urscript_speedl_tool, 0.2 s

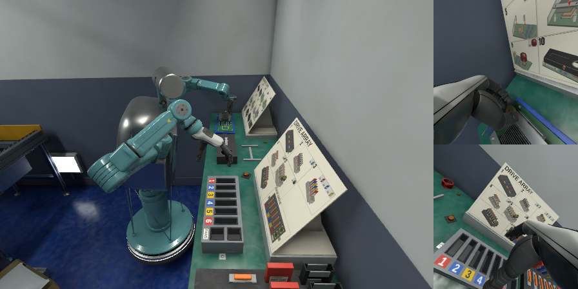R -24 461 654, 0 100 0, 98 0 -19, 96, tips 15 -12 123, 21 106 124, 4 106 125. L 81 636 1549, 1 100 0, -30 0 -95, 22, tips 18 -28 124, 24 -65 125, 6 -65 125. Base. Camera 701, -1 52 86, 100 3 0

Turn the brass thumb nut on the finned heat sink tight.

speedl(in_tool([0.000, 0.000, 0.000, 0.00, 0.00, 0.00]), a=5) # right
rq_move(0) # right
set_thumb([0.000, 0.000, 0.000]) # right
set_index([0.000, 0.000, 0.000]) # right
set_middle([0.000, 0.000, 0.000]) # right
speedl(in_tool([-0.002, 0.001, 0.001, 0.00, -0.01, -0.03]), a=5) # left
rq_move(193) # left
set_thumb([0.000, 0.000, 0.000]) # left
set_index([0.000, 0.000, 0.000]) # left
set_middle([0.000, 0.000, 0.000]) # left
set_base([0.000, 0.000, 0.00])
